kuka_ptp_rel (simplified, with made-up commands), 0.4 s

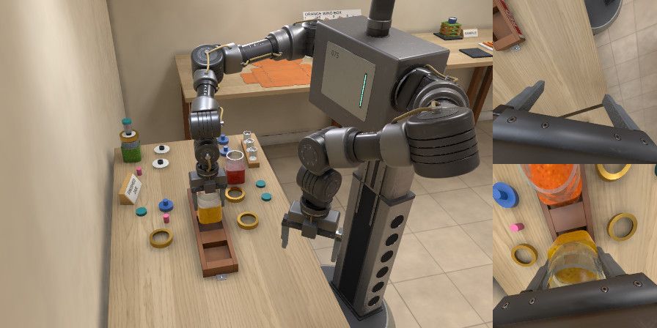R joints 85 7 -111 80 -68 -1 86, 537 -82 972, 0 0 -100, -98 21 0, 74. L joints 112 44 -127 125 -63 1 -151, 430 311 1092, 0 0 -100, -68 73 0, 110. Torso joints 904. Base. Camera 889 882 1832, -37 -74 -57, -90 44 1

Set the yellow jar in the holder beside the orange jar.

R: PTP_REL {A1 -2.81, A2 -0.88, A3 -1.11, A4 -3.39, A5 1.97, A6 -1.14, A7 -2.18}
R: GRIP(63.9)
